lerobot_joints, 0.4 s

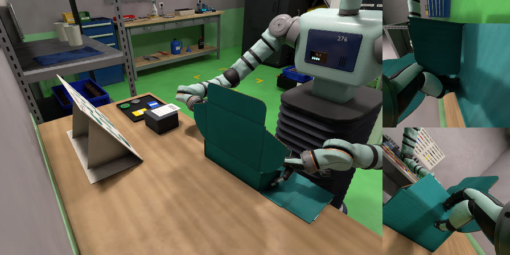R joints 38 30 -10 69 139 -95 -53, 523 -142 898, 4 66 -75, 4 75 66, 40, tips 12 13 104, 17 66 105, 3 66 105. L joints 21 27 -21 99 69 -49 -66, 530 119 822, 70 -9 -71, -4 98 -17, 0, tips 10 -32 103, 18 -40 104, 5 -45 106. Torso joints 253. Base. Camera 1024 427 1355, -48 -71 -52, -81 58 -4
{"right_j1.pos": 38.1, "right_j2.pos": 29.8, "right_j3.pos": -10.4, "right_j4.pos": 68.6, "right_j5.pos": 139.1, "right_j6.pos": -95.3, "right_j7.pos": -52.9, "right_grip.pos": 49, "right_thumb_x.pos": 12.2, "right_thumb_y.pos": 13.4, "right_thumb_z.pos": 104.1, "right_index_x.pos": 17.4, "right_index_y.pos": 65.6, "right_index_z.pos": 105.0, "right_middle_x.pos": 3.2, "right_middle_y.pos": 65.6, "right_middle_z.pos": 104.9, "left_j1.pos": 21.0, "left_j2.pos": 27.4, "left_j3.pos": -21.2, "left_j4.pos": 98.9, "left_j5.pos": 69.4, "left_j6.pos": -49.5, "left_j7.pos": -66.1, "left_grip.pos": 0, "left_thumb_x.pos": 9.8, "left_thumb_y.pos": -32.5, "left_thumb_z.pos": 103.0, "left_index_x.pos": 17.6, "left_index_y.pos": -40.1, "left_index_z.pos": 104.0, "left_middle_x.pos": 4.7, "left_middle_y.pos": -44.6, "left_middle_z.pos": 106.0, "t1.pos": 252.6, "forward.pos": 0.0, "left.pos": 0.0, "turn_left.pos": 0.0}

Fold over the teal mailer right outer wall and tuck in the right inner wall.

{"right_j1.pos": 40.0, "right_j2.pos": 28.8, "right_j3.pos": -13.0, "right_j4.pos": 67.8, "right_j5.pos": 135.9, "right_j6.pos": -95.1, "right_j7.pos": -52.3, "right_grip.pos": 49, "right_thumb_x.pos": 12.3, "right_thumb_y.pos": 13.3, "right_thumb_z.pos": 104.1, "right_index_x.pos": 18.3, "right_index_y.pos": 66.2, "right_index_z.pos": 105.8, "right_middle_x.pos": 3.2, "right_middle_y.pos": 65.7, "right_middle_z.pos": 104.8, "left_j1.pos": 20.2, "left_j2.pos": 26.4, "left_j3.pos": -21.2, "left_j4.pos": 98.5, "left_j5.pos": 67.6, "left_j6.pos": -47.2, "left_j7.pos": -68.5, "left_grip.pos": 0, "left_thumb_x.pos": 15.7, "left_thumb_y.pos": -56.9, "left_thumb_z.pos": 91.4, "left_index_x.pos": 15.8, "left_index_y.pos": -24.9, "left_index_z.pos": 95.6, "left_middle_x.pos": 4.2, "left_middle_y.pos": -33.9, "left_middle_z.pos": 100.5, "t1.pos": 252.1, "forward.pos": 0.0, "left.pos": 0.0, "turn_left.pos": 0.0}
